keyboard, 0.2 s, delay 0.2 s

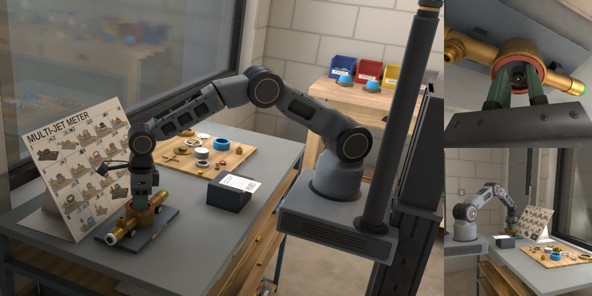R -165 618 1044, 0 100 0, -22 0 97, 26. Base. Camera 694, 4 38 92, 100 -10 0

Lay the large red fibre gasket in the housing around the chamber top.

> f5 z2
